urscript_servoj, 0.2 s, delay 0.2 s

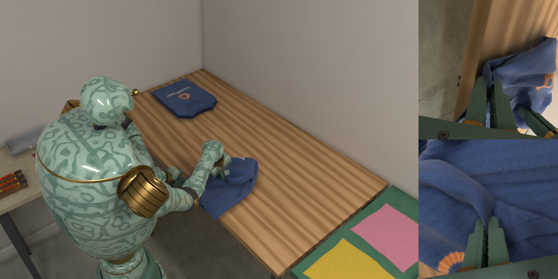R joints 38 -15 -28 60 146 96 91, 544 5 45, 31 1 -95, -95 -4 -31, 3. L joints 54 28 -112 109 21 -100 52, 396 101 28, 76 0 -65, 65 1 76, 6. Torso joints 399. Base. Camera -234 -895 1245, 47 61 -64, 78 -62 -2
servoj([0.6583, -0.2616, -0.4946, 1.0388, 2.5442, 1.6729, 1.5903]) # right
rq_move(247) # right
servoj([0.9344, 0.4870, -1.9501, 1.9102, 0.3581, -1.7518, 0.9068]) # left
rq_move(240) # left
set_torso([0.399])
set_base([0.000, 0.000, 0.0000])

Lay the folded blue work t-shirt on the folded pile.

servoj([0.6164, -0.2071, -0.5231, 1.1880, 2.5456, 1.7589, 1.4893]) # right
rq_move(250) # right
servoj([0.9346, 0.4871, -1.9500, 1.9105, 0.3593, -1.7518, 0.9061]) # left
rq_move(239) # left
